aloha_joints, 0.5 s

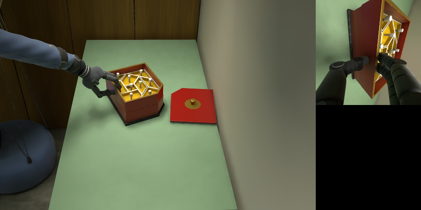R joints 51 84 -93 116 -7 -24 85, 657 -520 912, 66 14 -74, 72 15 68, 4, tips 0 -10 172, 15 16 179, -15 17 179. Torso joints 882. Base. Camera 523 -1938 1955, 19 76 -62, 97 -22 2
[0.891, 1.471, -1.618, 2.026, -0.116, -0.420, 1.483, 0.03, 0.000, -0.010, 0.172, 0.015, 0.016, 0.179, -0.015, 0.017, 0.179, 0.882, 0.000, 0.000, 0.000]

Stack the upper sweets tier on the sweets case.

[0.812, 1.492, -1.649, 2.173, 0.020, -0.662, 1.540, 0.00, 0.000, 0.009, 0.162, 0.015, -0.008, 0.167, -0.015, -0.009, 0.167, 0.883, 0.000, 0.000, 0.000]
